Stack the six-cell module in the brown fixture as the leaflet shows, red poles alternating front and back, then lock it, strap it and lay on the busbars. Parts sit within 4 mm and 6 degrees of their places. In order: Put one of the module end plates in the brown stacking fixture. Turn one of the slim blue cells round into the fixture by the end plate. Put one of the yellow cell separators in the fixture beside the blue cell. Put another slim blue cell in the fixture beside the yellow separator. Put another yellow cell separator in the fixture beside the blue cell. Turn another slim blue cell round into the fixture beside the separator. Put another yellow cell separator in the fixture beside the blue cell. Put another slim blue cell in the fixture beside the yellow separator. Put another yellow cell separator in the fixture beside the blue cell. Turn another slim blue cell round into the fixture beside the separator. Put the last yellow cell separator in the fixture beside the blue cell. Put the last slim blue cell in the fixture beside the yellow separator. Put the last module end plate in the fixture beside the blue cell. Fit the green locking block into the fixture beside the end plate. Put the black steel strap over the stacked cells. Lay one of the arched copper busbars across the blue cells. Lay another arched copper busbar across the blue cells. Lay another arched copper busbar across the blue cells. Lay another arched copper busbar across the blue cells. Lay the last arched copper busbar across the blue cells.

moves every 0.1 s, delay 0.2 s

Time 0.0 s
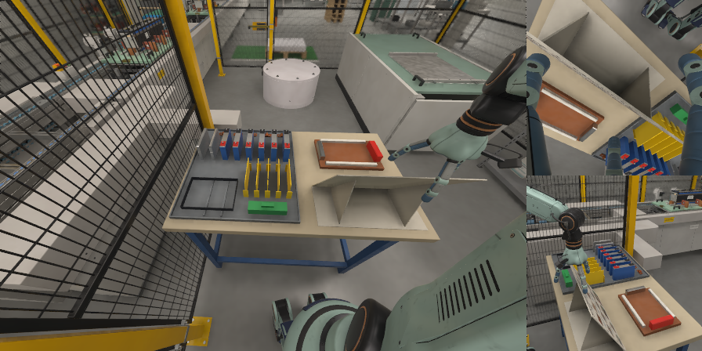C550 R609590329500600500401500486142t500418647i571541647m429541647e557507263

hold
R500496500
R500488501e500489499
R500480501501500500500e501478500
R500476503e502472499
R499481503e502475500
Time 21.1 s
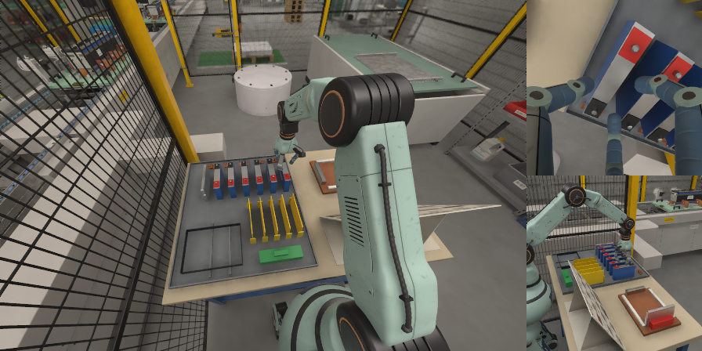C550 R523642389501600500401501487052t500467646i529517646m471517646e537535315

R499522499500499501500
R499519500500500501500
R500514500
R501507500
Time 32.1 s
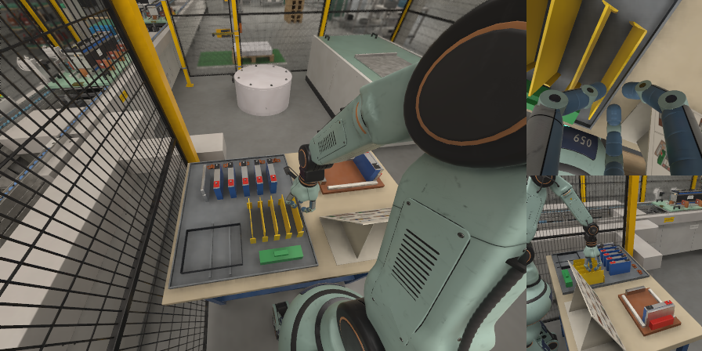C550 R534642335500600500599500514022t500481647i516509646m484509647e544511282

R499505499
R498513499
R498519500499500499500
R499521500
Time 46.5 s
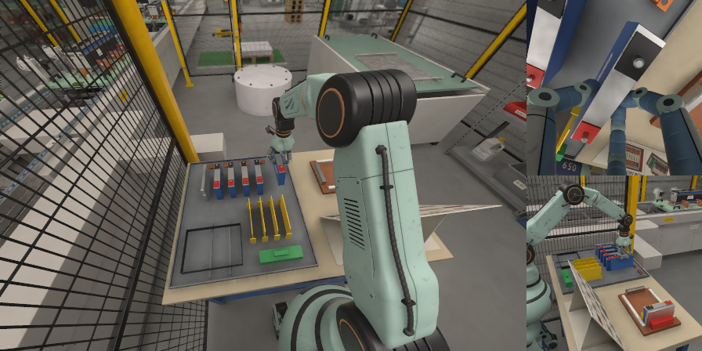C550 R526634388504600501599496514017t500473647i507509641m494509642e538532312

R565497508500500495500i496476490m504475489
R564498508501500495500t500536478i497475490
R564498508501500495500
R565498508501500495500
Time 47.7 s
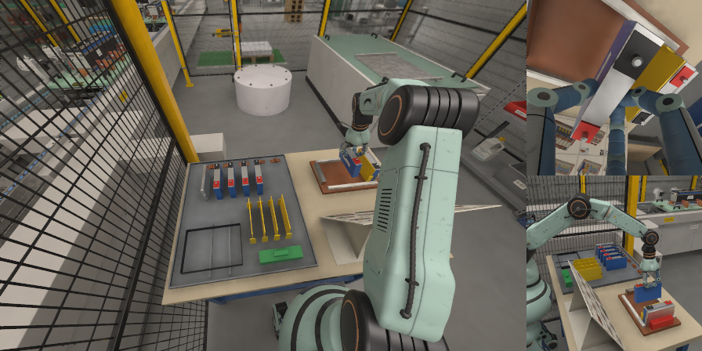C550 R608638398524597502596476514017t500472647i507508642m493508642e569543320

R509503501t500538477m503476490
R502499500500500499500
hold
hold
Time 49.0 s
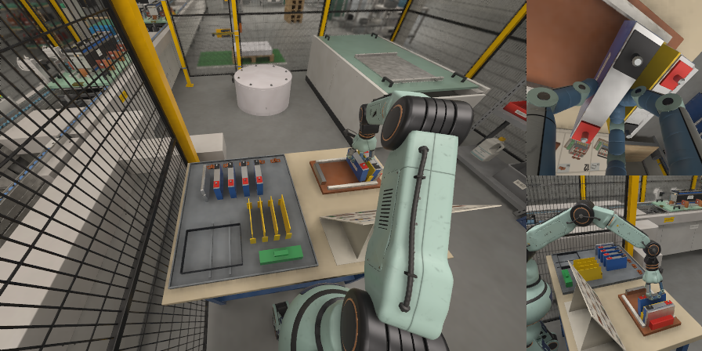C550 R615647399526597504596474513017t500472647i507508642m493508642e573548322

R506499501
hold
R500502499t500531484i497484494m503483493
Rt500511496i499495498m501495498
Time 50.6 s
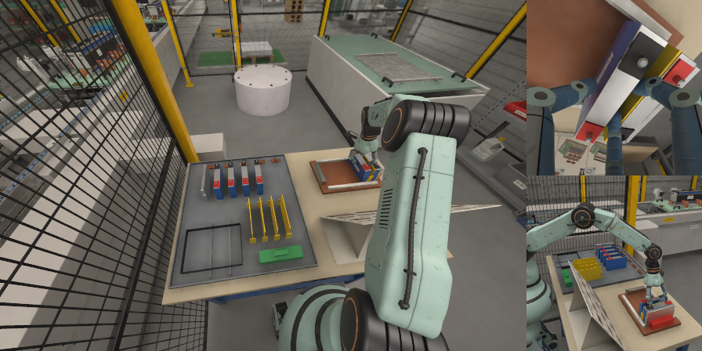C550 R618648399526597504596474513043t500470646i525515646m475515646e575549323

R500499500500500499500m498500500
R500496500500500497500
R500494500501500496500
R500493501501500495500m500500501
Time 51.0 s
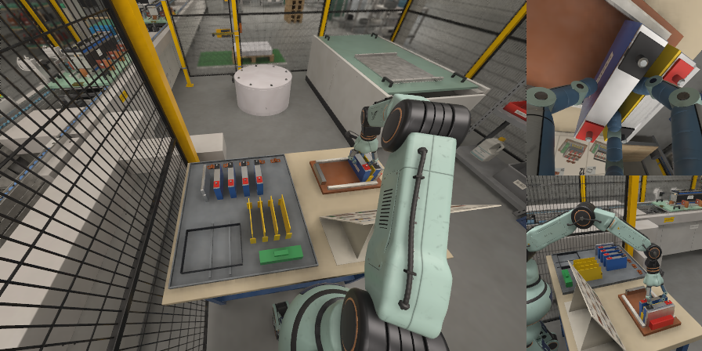C550 R618647399528596504595472513044t500470646i526515647m474515646e574549323

R502492501m501500500
R503493500500500498500
R504493500
R502492500i499500500
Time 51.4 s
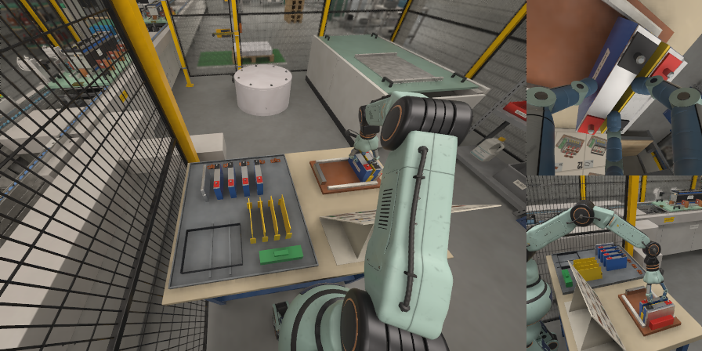C550 R619644399532595505594468512045t500470646i527515647m474515647e573547322

R500489501500500501500
R497485500500500502500
R494486497t500511500i490494500m509494500
R489491493500500501500t500507498i490494496m509494497
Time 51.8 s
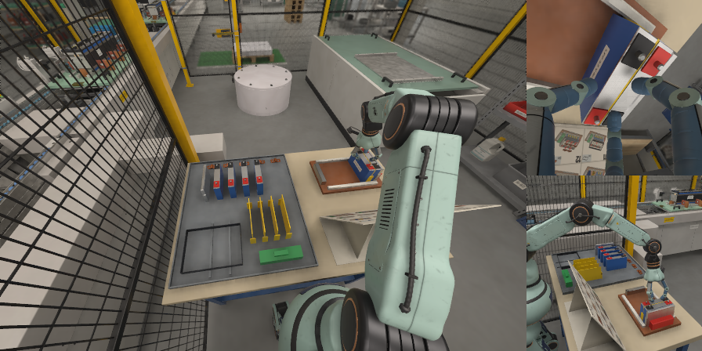C550 R619639399531595505594468512044t500470646i526515647m474515647e573545321

R479495486499500502500t500503500i496497499m503498500
R466494478499500504500t500504500i497498500m504498500
R456494470499500505500t500510497i489494495m511494495
R451495465499500505500t500503501i498499501m503499501
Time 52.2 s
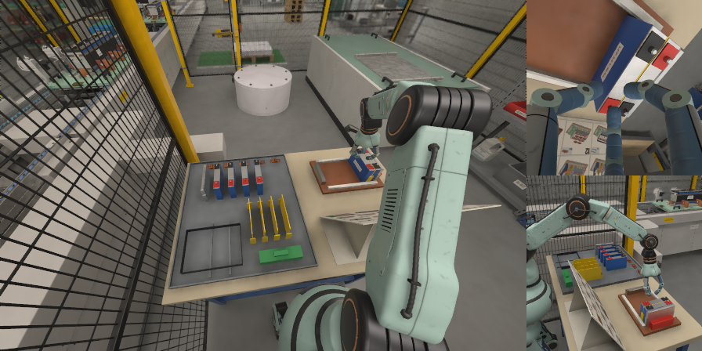C550 R610636393528596505595471513029t500477646i519511646m480511646e568537316

R447498463498500505500t500506497i492495496m509495496
R447500463498500505500t500513494i484491491m516490491
R446501462498500506500t500502499i498498499m503498499
R446501462499500506500t500505498i494496497m506496497
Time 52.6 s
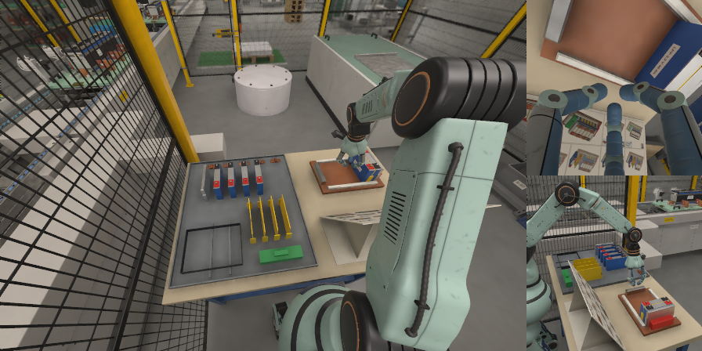C550 R587635378522597504597478513007t500487643i509505642m491505642e559525305

R446501463498500506500t500491505i510507506m490507506
R446501463498500506500i509506505
R447501463498500506500
R446501462498500506500
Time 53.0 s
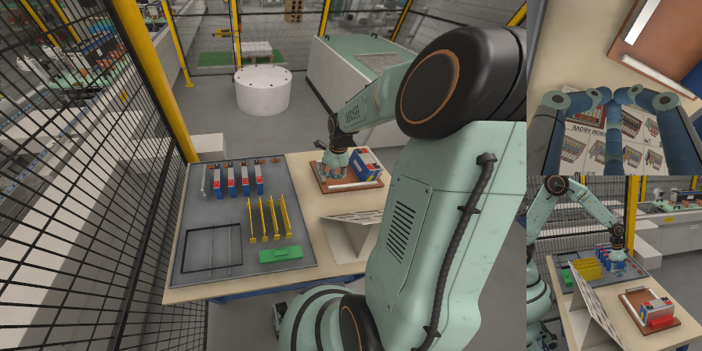C550 R564636362515599503598485514013t500484645i512507645m488507645e551517295

R446503463498500506500
R448506464499500506500
R450509466499500505500
R453511467498501505500
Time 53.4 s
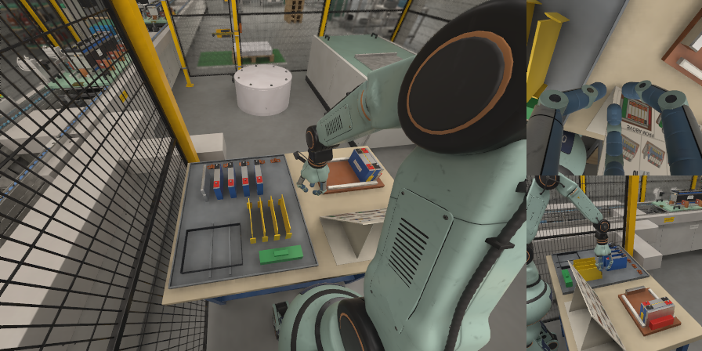C550 R544637348508600502599492514021t500481647i516509646m484509647e546513287

R463510475498500505500
R474508483499500504500
R486506491
hold
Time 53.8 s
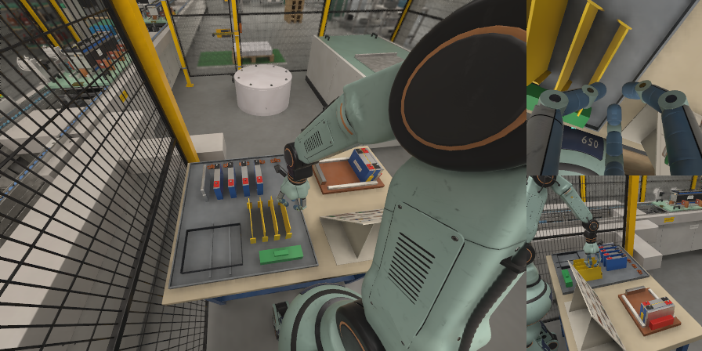C550 R524641335502600500599498514022t500481647i516509646m484509647e540511282

hold
R500500500
hold
R499504499
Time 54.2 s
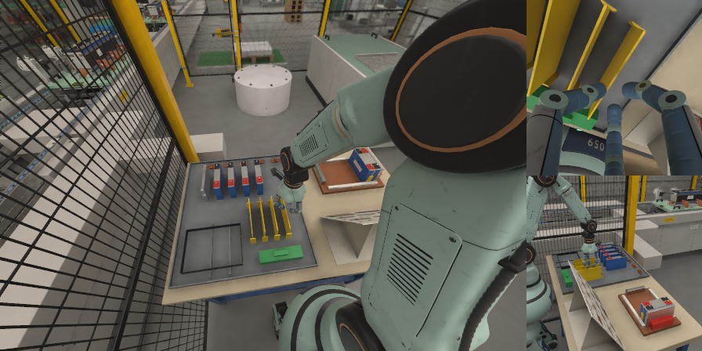C550 R523642334501600500599499514022t500481647i516509646m484509647e539511282

R498512499
R498519499
R499521500
R500516500
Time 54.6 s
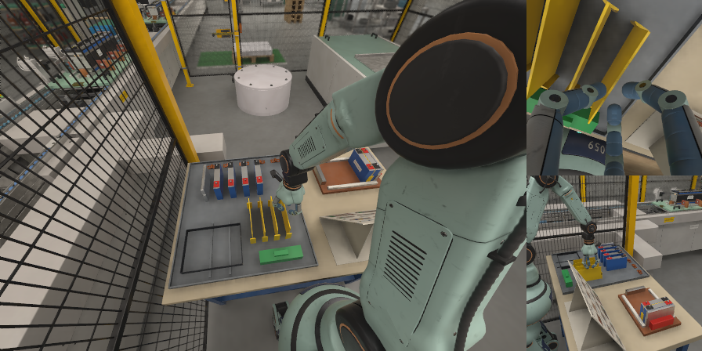C550 R522647334501600500599499514022t500481647i516509646m484509647e538513286

R500507500
hold
R500500500
Rt500505500i496498500m504497500
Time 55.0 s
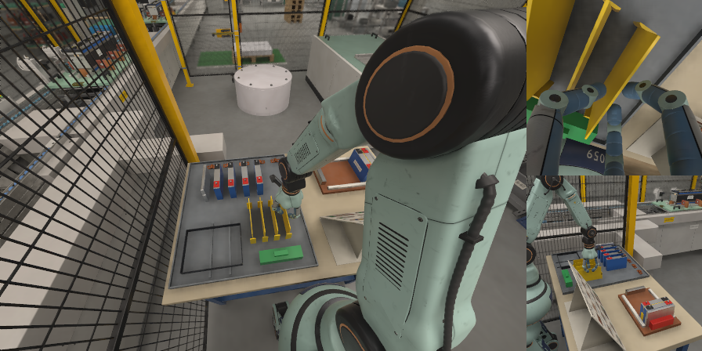C550 R522651334501600500599499514022t500481647i516509646m484509647e537515289

hold
Rt500505500i496498500m505497500
Rt500505500i496497500m505497500
Rt500505500i496497500m505497500
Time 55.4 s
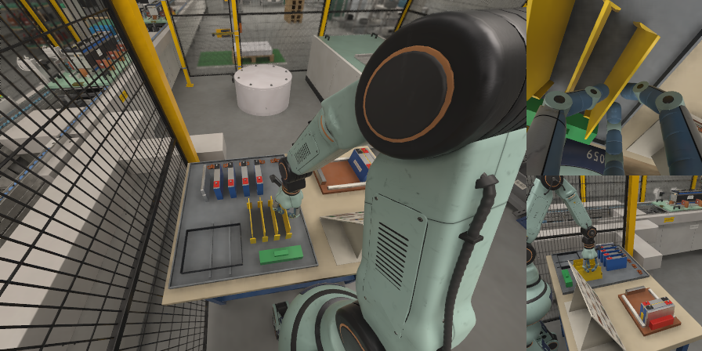C550 R522651334501600500599499514013t500486647i513508647m487507647e537515289

Rt500505500i496497500m505497500
Rt500501500i495497500m501499500
Ri495497499m500500499
Rt500500499i494497499m500500499
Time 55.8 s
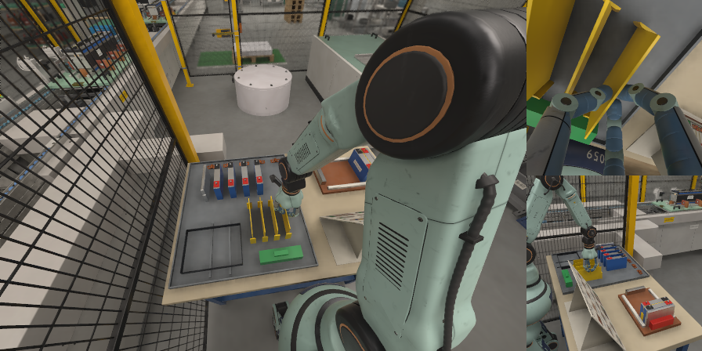C550 R522651334501600500599499514006t500489648i510506647m491505648e537515289

Rt500508496i492495495m509494495
Rt500520489i479487484m523486484
Rt500530480i469481469m534480470
Rt500531478i467480466m534480467
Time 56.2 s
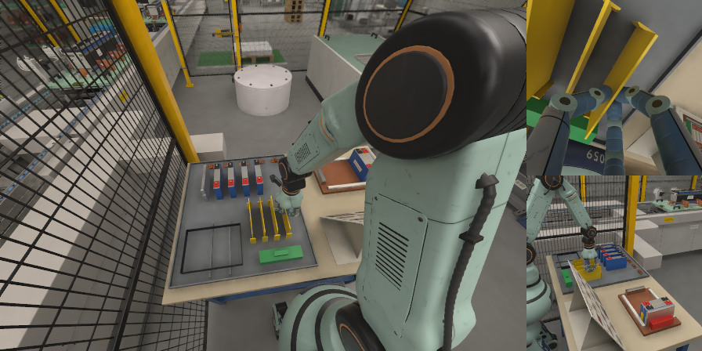C550 R522651334501600500599499514000t500490647i505504646m493504646e537515289

Rm534480466
Rm533480467
hold
hold
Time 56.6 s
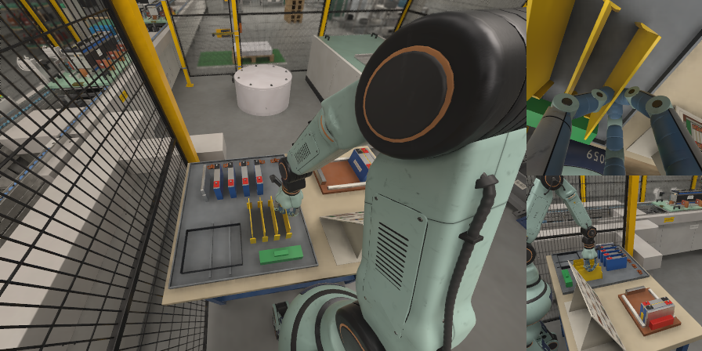C550 R522651334501600500599499514000t500492646i505504645m495504645e537515289

R500491500
R501481501
R507470505
R516463512499500499500
R530466524499500497500
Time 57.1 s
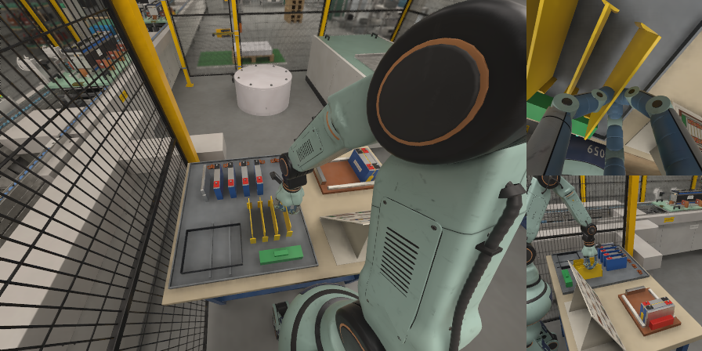C550 R524643335501600500599499514000t500492646i505504645m495504645e539512284

R542474534499500495500
R550486539499500495500
R554495542499500494500
R554500542500500494500
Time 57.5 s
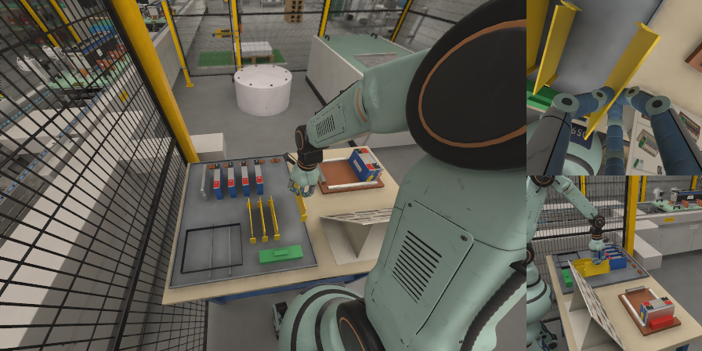C550 R537632345505600499599495514000t500492646i505504645m495504645e544511282

R555501542500500494500
R555501542500499494500
R555501543500499494500
R554501543500500494500
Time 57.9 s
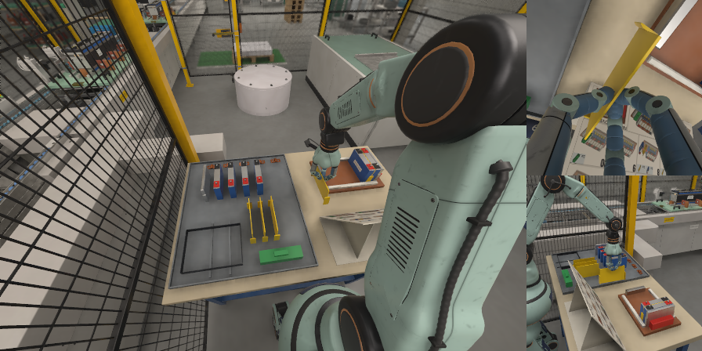C550 R564631365513599498598487515000t500492646i505504645m495504645e551518297

R554502542500500494500
R554506542500500494500
R554510541500500494500
R550516539500499494500
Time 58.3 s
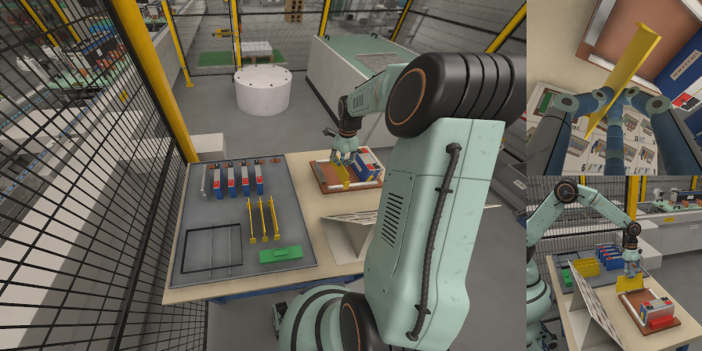C550 R588632383520598496597480515000t500492646i505504645m495504645e560530310

R544520535500499495500
R531519525501500496500
R519513515501500497500
R509507507
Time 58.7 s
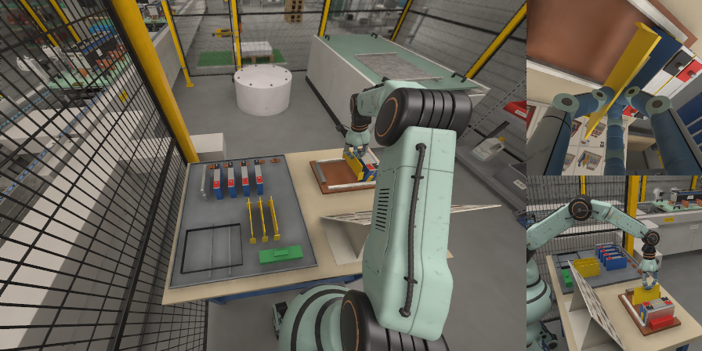C550 R606639397526596495596475515000t500492646i505504645m495504645e568546322

hold
hold
hold
R500503500
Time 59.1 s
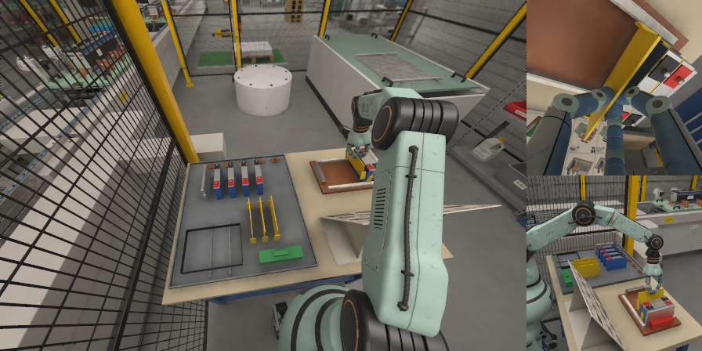C550 R609640399528596496595473515000t500492646i505504645m495504645e569548324

R501506501500500501500
R501507501
R501508501
R500508501
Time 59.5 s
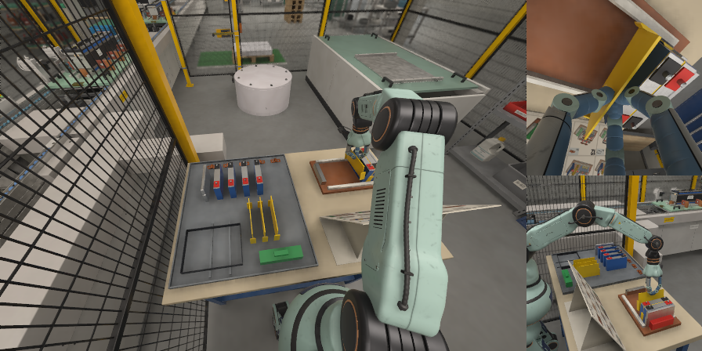C550 R609642399527596496595474515000t500492646i505504645m495504645e570549324

R500507502
R500506501
R500506499502500500500
R502505497504500501500
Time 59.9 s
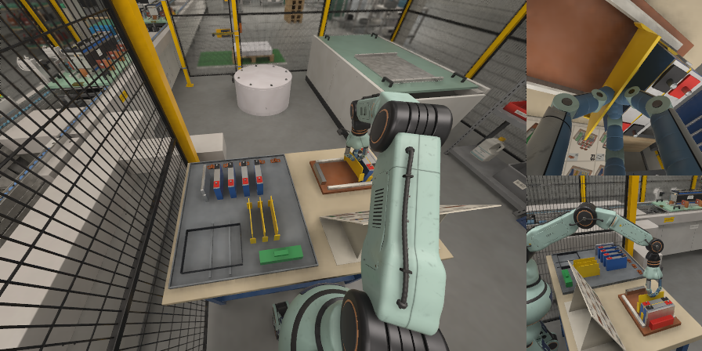C550 R609645400527596496595474515000t500492646i505504645m495504645e570551325

R504503495505500501500
R506501497504500501500
R506501499503499500500
R505501500
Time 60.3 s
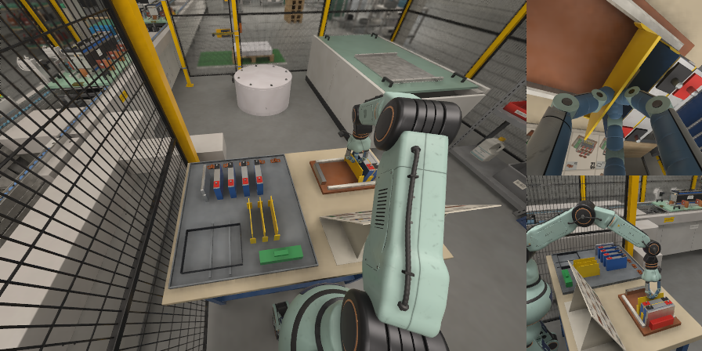C550 R610647399526597501596474514000t500492646i505504645m495504645e570549324

R504501500500500500500
R502502500
R501503500t500523485i474484477m527484477
Rt500508496i490494494m510494494
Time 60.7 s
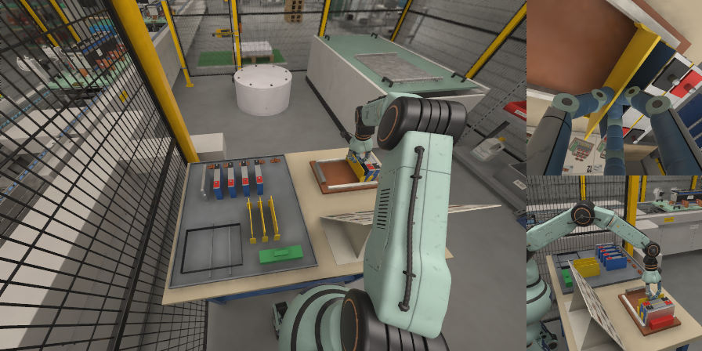C550 R612648399526597503596474514000t500492646i505504645m495504645e572548323

Rt500499500i501500500m499500500
Rt500497500i503501500m497501500
Rt500495500i504502500m496502500
Rt500492499i507503500m493503500
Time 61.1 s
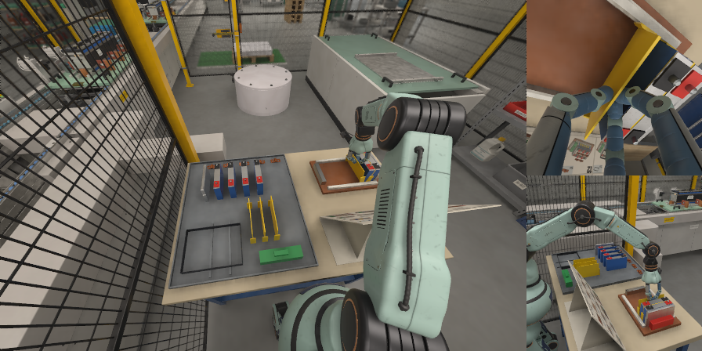C550 R612648399526597503596474514003t500489647i506505646m493505646e572548323

Rt500492500i508503501
Rt500497500
Rm497501501
hold
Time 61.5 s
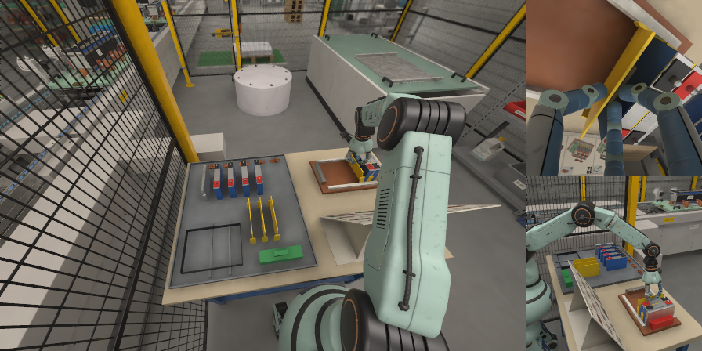C550 R612648399526597503596474514018t500481646i514508647m487508646e572548323

hold
R499497500501500493500
R498494500502500487500
R497492500502500484500
